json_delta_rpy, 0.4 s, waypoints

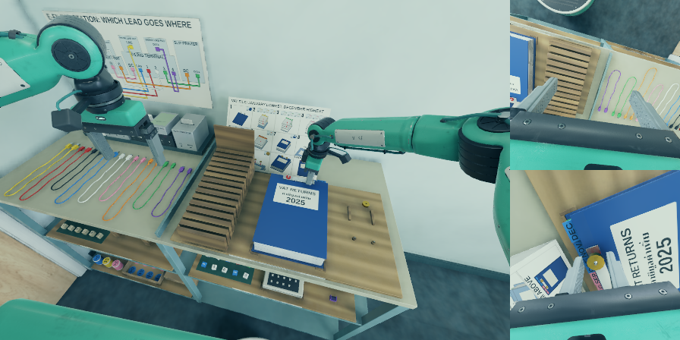R 708 -107 97, 0 0 -100, -96 27 -1, 34. L 435 324 379, 0 0 -100, 0 100 0, 110. Base. Camera 137 14 678, 70 11 -70, 16 -99 0

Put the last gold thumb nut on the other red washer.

{"right": {"position": {"x": -2.4, "y": -10.5, "z": 10.0}, "rotation": {"roll": 0.0, "pitch": -0.1, "yaw": -0.1}}, "left": {"position": {"x": 0.0, "y": 0.0, "z": -0.7}, "rotation": {"roll": 0.1, "pitch": -0.1, "yaw": 0.0}}, "base": {"forward": 0.3, "left": -0.3, "turn_left": 0.0}}
